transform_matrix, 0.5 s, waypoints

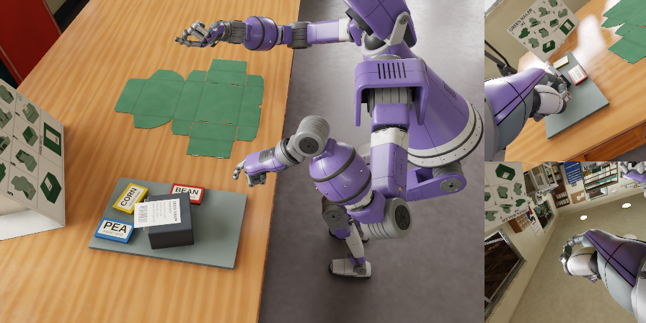R 695 -2 1072, 77 21 60, -20 98 -8, 0, tips 33 78 95, 29 110 121, 5 40 64, -10 38 59. L 400 431 906, 0 0 -100, -100 0 0, 0, tips 33 -78 95, 29 -110 121, 5 -40 64, -10 -38 59. Base. Camera 350 1133 1737, 9 -68 -73, -99 -15 2
right matrix: 0.600 -0.203 0.774 0.695 0.062 0.976 0.208 -0.002 -0.798 -0.077 0.598 1.072; gripper: 0.000; thumb: 0.033 0.078 0.095; index: 0.029 0.110 0.121; middle: 0.005 0.040 0.064; ring: -0.010 0.038 0.059
left matrix: 0.000 -1.000 -0.002 0.400 -1.000 0.000 -0.001 0.431 0.001 0.002 -1.000 0.906; gripper: 0.000; thumb: 0.033 -0.078 0.095; index: 0.029 -0.110 0.121; middle: 0.005 -0.040 0.064; ring: -0.010 -0.038 0.059
base: 0.000 0.000 0.000

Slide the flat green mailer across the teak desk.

right matrix: -0.100 0.317 0.943 0.778 0.570 0.795 -0.207 -0.149 -0.816 0.516 -0.260 0.975
left matrix: 0.000 -1.000 0.000 0.399 -1.000 0.000 0.000 0.431 0.000 0.000 -1.000 0.906; index: 0.029 -0.109 0.121
